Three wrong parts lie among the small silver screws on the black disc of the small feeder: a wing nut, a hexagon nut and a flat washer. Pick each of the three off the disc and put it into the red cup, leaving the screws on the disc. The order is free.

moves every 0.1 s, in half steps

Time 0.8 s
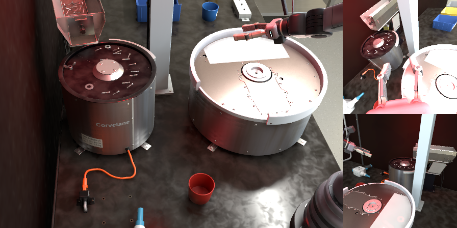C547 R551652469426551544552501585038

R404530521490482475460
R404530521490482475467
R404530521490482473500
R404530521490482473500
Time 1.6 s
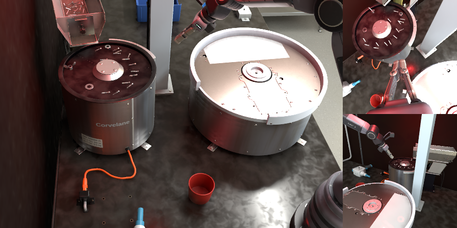C547 R510665478445582517527497596000

R410546520492482473500
R416550518492484473500
R428554516492486475500
R449550511494488481500
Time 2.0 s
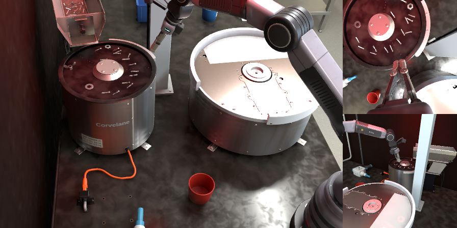C547 R494677481460592507515499599000

R469538505497492490500
R486522503498496496500
hold
hold
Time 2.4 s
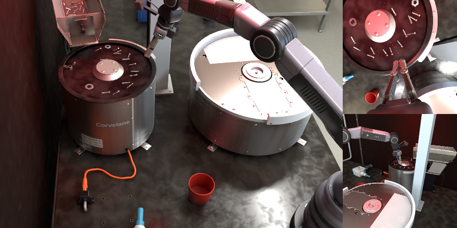C547 R491681481463593505512500599000

R500498500500500500500
hold
R498504500
R490522501
R482540502
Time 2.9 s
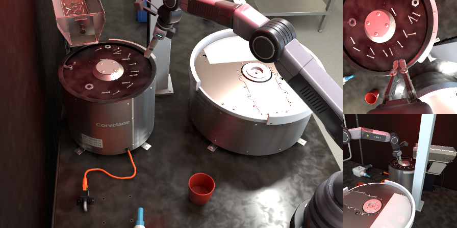C547 R490682481464593504512500599000

R478548504
R482544502
R488536501
R494524499
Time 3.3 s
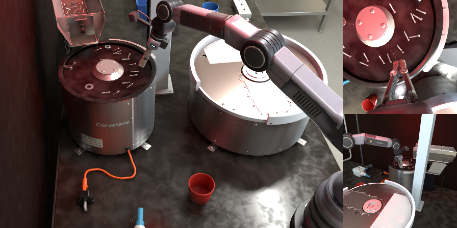C547 R486692482464593504512500599000

R500512500
R502504500
hold
hold
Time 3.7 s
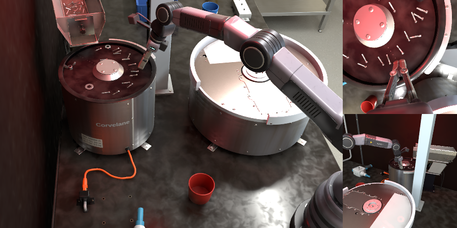C547 R486693482463593505512500599000

R503504488
R505504472
R501504448
R494504429
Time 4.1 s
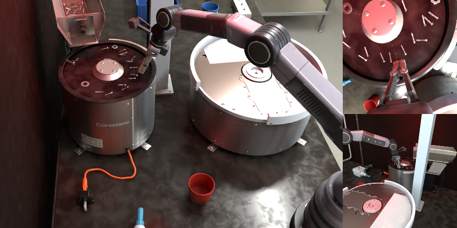C547 R487693475463593505512500599000

R483504418
R473506419
R459506424
R448506431
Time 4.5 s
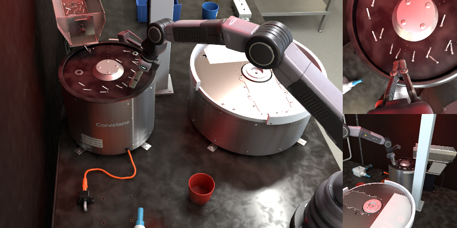C547 R480693458463593505512500599000

R439506444
R436506456
R446506471
R463506483
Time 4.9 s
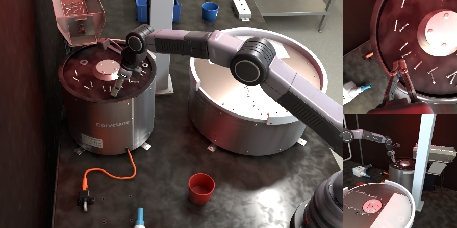C547 R468693451463593505512500599000

R483506492
hold
hold
R500506498
R500502498
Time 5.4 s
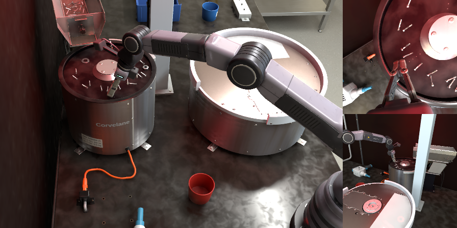C547 R467693450463593505512500599000

R502484498
R510460501
R526444518500496500500
R545444538500490498523
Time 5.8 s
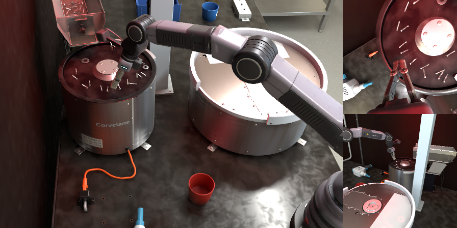C547 R471685452464593504510500599000

R557462559500486498500
R562480574500484500500
R563490580500484500500
R561492580500484500500
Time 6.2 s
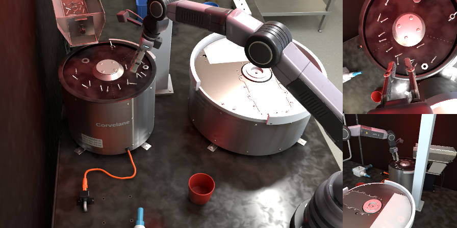C547 R483680468464593500499500600022

R557494576500484502500
R552494569500486502500
R540494550500490502500
R525496532500492502500
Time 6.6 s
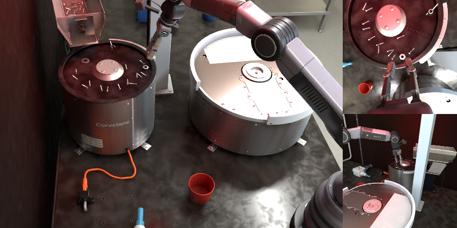C547 R493679481462593496490500599023

R511500515
hold
R500500500
hold
R500502500
R492518499
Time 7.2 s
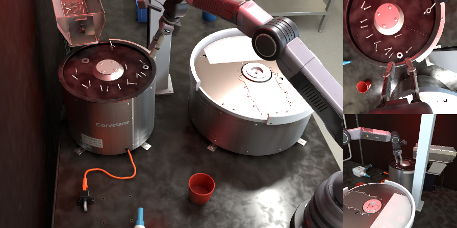C547 R494679482462593496488500599023

R482536496
R476548494
R478548494
R484538497
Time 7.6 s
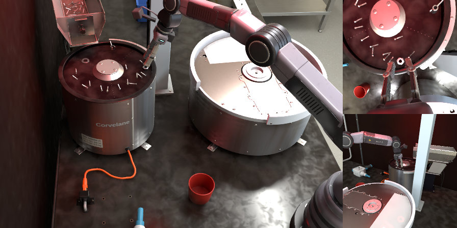C547 R490688481462593496488500599023

R492528499
R498514500
R500508500
hold
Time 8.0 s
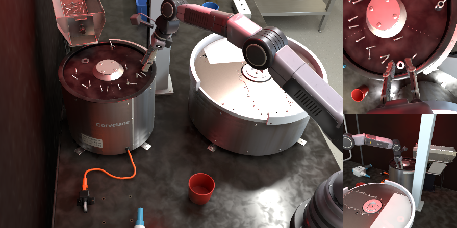C547 R489692481462592496488500599023

R500502500500500500477
hold
hold
hold
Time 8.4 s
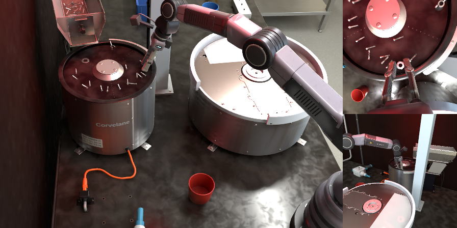C547 R489692481462592496488500599016

hold
hold
hold
hold
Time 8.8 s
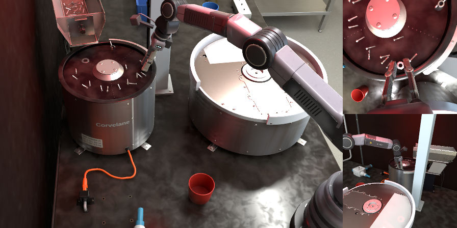C547 R489692481462592496488500599015

R504482500
R508460499
R523440494502502498500
R538436483504504496500
